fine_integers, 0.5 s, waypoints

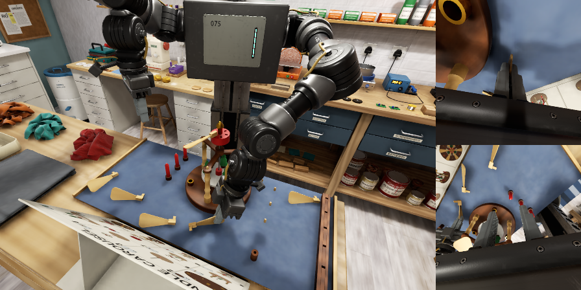R 461 -229 283, 1 2 -100, -80 -60 -2, 36. L 601 11 38, 8 -30 -95, 96 28 -1, 1. Camera 990 40 587, -80 -8 -59, -12 99 3
46111,-22909,28282,-27957,13919,-38,3636,60097,1070,3844,17274,23038,-2841,149

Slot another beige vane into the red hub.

47768,-8422,33696,-24489,10909,-2428,2236,55180,4546,16649,12767,24694,-9099,0
